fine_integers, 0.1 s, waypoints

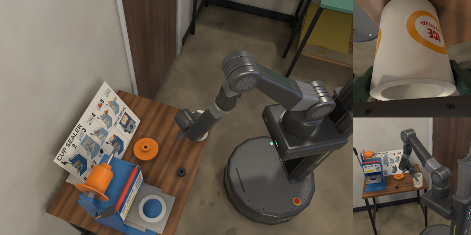R 474 -145 101, -44 -37 -82, 65 -76 0, 100. Base. Camera 743 548 1296, -12 -52 -84, -98 21 1
47412,-14492,10070,26352,9797,-8348,9978,0,0,0

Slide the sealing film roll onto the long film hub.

48047,-14332,14573,26355,9844,-8286,8968,-27,5,-1
